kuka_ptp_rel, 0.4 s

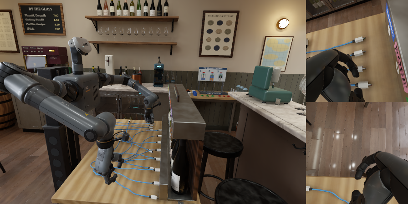R joints 26 117 -54 103 -68 60 -61, 426 -460 178, 34 50 -80, -41 -69 -60, 11, tips 17 27 107, 26 66 109, 6 43 75, -13 41 67. L joints 55 74 -73 96 -104 76 -23, 506 286 60, 28 -36 -89, 42 -79 45, 11, tips 18 -27 108, 26 -66 109, 6 -44 75, -13 -40 67. Torso joints 668. Base. Camera 600 -997 636, -7 96 -28, 100 8 2

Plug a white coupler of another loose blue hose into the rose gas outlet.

R: PTP_REL {A1 0.01, A2 -0.07, A3 0.03, A4 -0.05, A5 -0.05, A6 0.05, A7 0.02}
R: GRIP(11.5)
L: PTP_REL {A1 1.78, A2 -4.20, A3 -6.90, A4 2.96, A5 -15.88, A6 10.67, A7 8.39}
L: GRIP(11.7)
